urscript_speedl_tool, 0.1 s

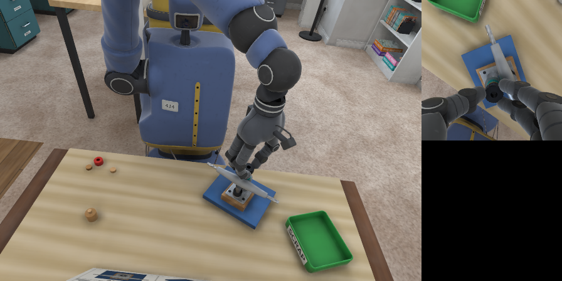R 139 489 430, -1 100 1, -86 -1 -52, 17, tips 0 -20 176, 15 20 178, -15 19 177. Camera 625, 6 69 72, 100 -8 0

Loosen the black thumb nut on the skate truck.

speedl(in_tool([-0.007, 0.004, -0.001, 0.03, 0.01, -1.95]), a=5)
rq_move(251)
set_thumb([0.000, 0.000, 0.000])
set_index([0.000, 0.000, 0.000])
set_middle([0.000, 0.000, 0.000])
